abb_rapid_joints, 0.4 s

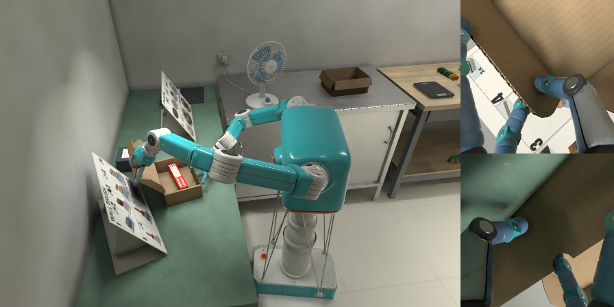R joints 59 33 -59 112 25 -70 58, 525 -18 45, 69 39 -61, 54 28 80, 30, tips 0 -22 123, 92 0 112, 0 21 123, -96 0 108. L joints 112 44 -102 61 104 -50 62, 714 178 231, 62 -16 -77, -75 -41 -52, 0, tips 0 6 121, 77 0 121, 0 -4 122, -76 0 122. Torso joints 392. Base. Camera 220 1138 1045, 9 -79 -60, -99 -10 -2
T_ROB_R: MoveAbsJ [59.4,32.9,-58.9,112.4,24.6,-70.3,58.0], vmax, fine, tool0;
T_ROB_R: g_MoveTo 29.5;
T_ROB_R: Set_thumb [0.0,-21.7,123.2];
T_ROB_R: Set_index [91.9,0.0,112.3];
T_ROB_R: Set_middle [0.0,21.2,122.9];
T_ROB_R: Set_ring [-96.4,0.0,108.3];
T_ROB_L: MoveAbsJ [112.3,44.0,-101.8,60.8,104.3,-49.5,61.8], vmax, fine, tool0;
T_ROB_L: g_MoveTo 0.0;
T_ROB_L: Set_thumb [0.0,6.1,121.3];
T_ROB_L: Set_index [77.5,0.0,120.5];
T_ROB_L: Set_middle [0.0,-4.5,122.0];
T_ROB_L: Set_ring [-75.7,0.0,122.0];
Set_torso [391.5];
Set_base [0.0,0.0,0.0];

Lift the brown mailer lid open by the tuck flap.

T_ROB_R: MoveAbsJ [59.3,32.9,-58.9,112.6,24.5,-70.3,58.1], vmax, fine, tool0;
T_ROB_R: g_MoveTo 27.6;
T_ROB_R: Set_thumb [0.0,-21.4,123.2];
T_ROB_R: Set_index [95.8,0.0,108.4];
T_ROB_R: Set_middle [0.0,18.8,122.2];
T_ROB_R: Set_ring [-95.8,0.0,108.2];
T_ROB_L: MoveAbsJ [121.4,50.5,-108.4,83.8,89.1,-43.1,84.0], vmax, fine, tool0;
T_ROB_L: Set_thumb [0.0,-6.6,113.0];
T_ROB_L: Set_index [75.4,0.0,121.5];
T_ROB_L: Set_middle [0.0,17.5,105.0];
T_ROB_L: Set_ring [-76.4,0.0,121.6];
